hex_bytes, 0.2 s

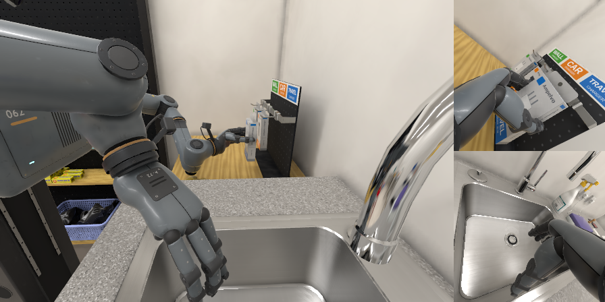R -61 248 207, 0 100 0, 79 0 -61, 96, tips 17 -13 122, 29 106 123, 6 107 125, -18 107 121. L 83 256 726, 100 0 4, 4 -2 -100, 72, tips 16 -5 124, 28 -94 126, 6 -93 125, -17 -93 121. Base. Camera 440, 0 40 92, 100 0 0

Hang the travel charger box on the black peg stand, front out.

80080080080080080000080080080080080080080080080080080080080480A83980080280B68A80080080080080080080080080080080C7FD800800800
